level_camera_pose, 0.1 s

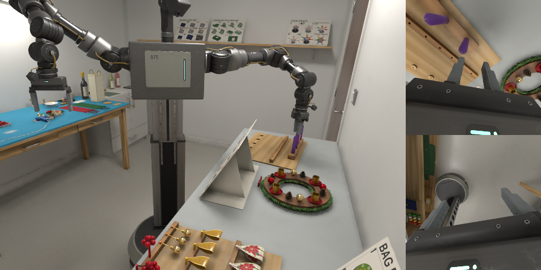R -573 270 974, 0 100 0, -99 0 -16, 110. L 545 464 1356, 0 100 0, 8 0 -100, 37. Base. Camera 645, 1 35 94, 100 -3 0
R357568493500600500401500484110 L636616589500600500508500400037 B500500500

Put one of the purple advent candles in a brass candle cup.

L638619595500600500508500400037
